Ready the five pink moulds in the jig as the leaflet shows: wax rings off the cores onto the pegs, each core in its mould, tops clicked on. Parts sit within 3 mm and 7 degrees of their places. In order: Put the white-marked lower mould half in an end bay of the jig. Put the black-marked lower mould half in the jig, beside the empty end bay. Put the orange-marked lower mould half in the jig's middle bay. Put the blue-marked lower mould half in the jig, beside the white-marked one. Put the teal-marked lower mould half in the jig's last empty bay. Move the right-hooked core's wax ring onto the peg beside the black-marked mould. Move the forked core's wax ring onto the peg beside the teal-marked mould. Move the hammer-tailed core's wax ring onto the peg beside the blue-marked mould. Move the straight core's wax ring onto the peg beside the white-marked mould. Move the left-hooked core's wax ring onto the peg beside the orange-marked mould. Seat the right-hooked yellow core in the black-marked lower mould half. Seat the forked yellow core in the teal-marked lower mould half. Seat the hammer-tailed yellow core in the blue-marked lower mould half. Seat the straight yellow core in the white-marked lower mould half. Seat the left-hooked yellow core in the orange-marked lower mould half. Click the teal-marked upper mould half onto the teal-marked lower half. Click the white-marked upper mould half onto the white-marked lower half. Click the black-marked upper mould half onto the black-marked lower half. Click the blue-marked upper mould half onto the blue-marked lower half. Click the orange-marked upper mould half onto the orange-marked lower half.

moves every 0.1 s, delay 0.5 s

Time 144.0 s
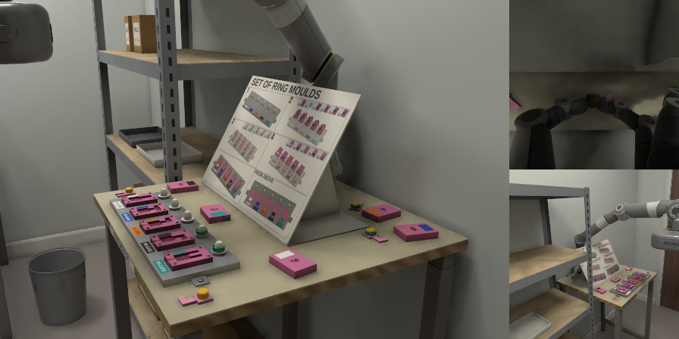C516 R538590527500600501459499591014t500477658i530622659m500515660r470624658e486468461

R500494500r500493504
R500489500500499500500
R500482502501496498500i500497502r500494503
R502475505502491497500i500497502r500494503
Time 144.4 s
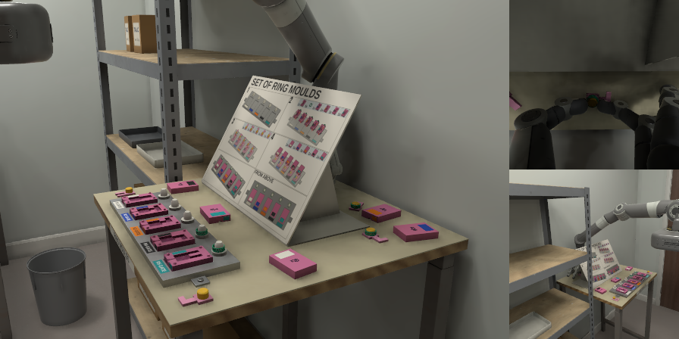C516 R538590527500600501459499591014t500478658i530613667m500515661r470614666e486468461

R505468508502483497500
R508463510503476496500
R508457508502477498500
R507453504501482500500
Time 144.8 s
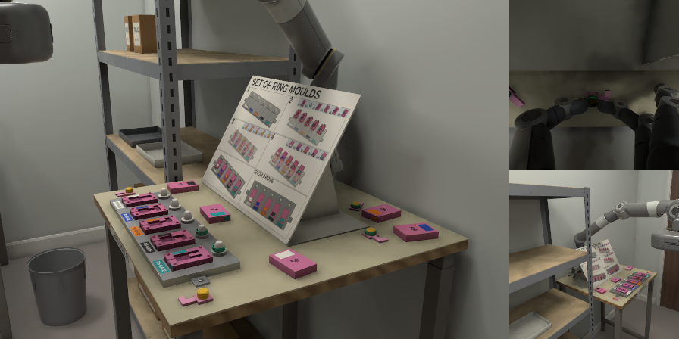C516 R538586527500600501457499590013t500478658i530608670m500515661r470606671e486463460

R503457502500490501500
R500462500499496501500
R498456499498500502500e497479494
R496448496498502503500e498479491
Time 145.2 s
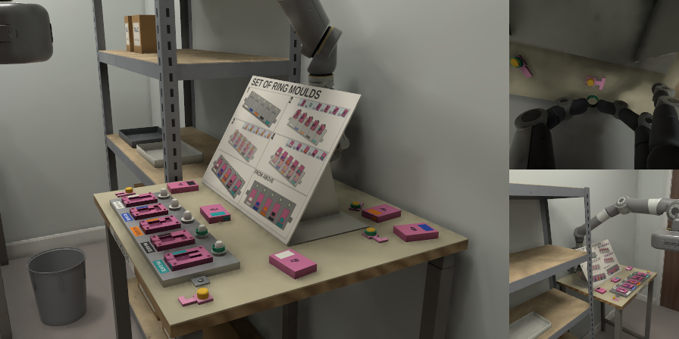C516 R540571531505600506433499575013t500478658i530605672m500515661r470600673e487453456

R494443494497504504500e497479491
R492441493496505505500e497483491
R491445493496501505500e499490491
R489454490496495506500e499493492
